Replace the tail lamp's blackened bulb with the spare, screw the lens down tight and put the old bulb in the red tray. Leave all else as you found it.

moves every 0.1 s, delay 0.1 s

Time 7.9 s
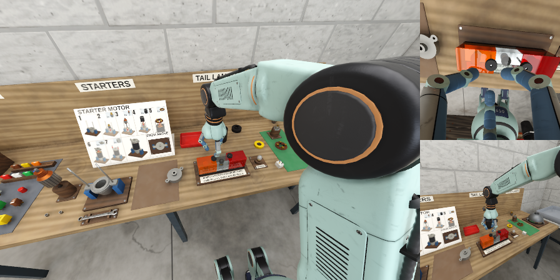C544 R505613356500600500598500478039t500472647i524514646m476514646e538521282

R501513501500526500500
R500517501500529500500
R500521500500521500500
R500523500500510500500
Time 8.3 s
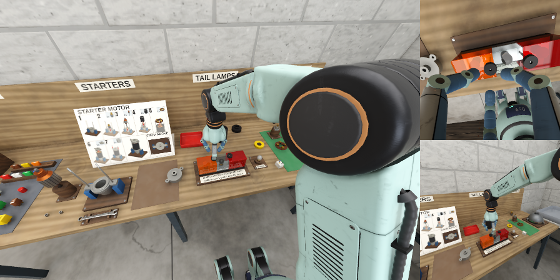C544 R505619357500600500583500444037t500473647i523514646m477514646e538523285

R500520500500504500500
R500513500t500505500i496497500m504498500
R501507500
Rt500505500i496497500m504497500
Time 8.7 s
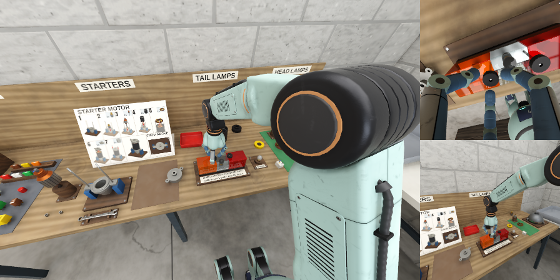C544 R505627357500600500579500439033t500476647i522513647m478513647e537524287

R500500500t500505500i496498500m504497500
Ri496498500m504497500
Rt500505498i494497498m506497498
Rt500511495i487492493m513493493
